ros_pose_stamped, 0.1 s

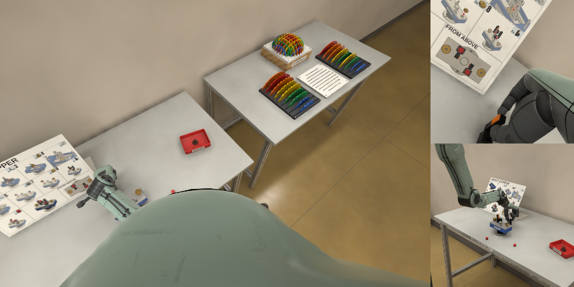R 523 431 56, 4 1 -100, 91 41 4, 9, tips 20 36 149, 21 76 151, 8 53 89, -13 49 80. Base. Camera 98 -10 988, 53 -8 -85, -15 -99 0
pose: {position: {x: 0.5230, y: 0.4309, z: 0.0561}, orientation: {x: 0.542, y: 0.840, z: 0.017, w: 0.012}}
gripper: {position: 0.0089}
thumb: {thumb_x: 0.0195, thumb_y: 0.0364, thumb_z: 0.1486}
index: {index_x: 0.0207, index_y: 0.0763, index_z: 0.1506}
middle: {middle_x: 0.0081, middle_y: 0.0525, middle_z: 0.0892}
ring: {ring_x: -0.0133, ring_y: 0.0487, ring_z: 0.0796}
base: {forward: 0.0000, left: 0.0000, turn_left: 0.000}

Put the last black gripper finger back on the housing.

pose: {position: {x: 0.5230, y: 0.4308, z: 0.0561}, orientation: {x: 0.542, y: 0.840, z: 0.017, w: 0.012}}
gripper: {position: 0.0088}
thumb: {thumb_x: 0.0197, thumb_y: 0.0362, thumb_z: 0.1485}
index: {index_x: 0.0207, index_y: 0.0742, index_z: 0.1506}
middle: {middle_x: 0.0080, middle_y: 0.0527, middle_z: 0.0889}
ring: {ring_x: -0.0133, ring_y: 0.0487, ring_z: 0.0797}
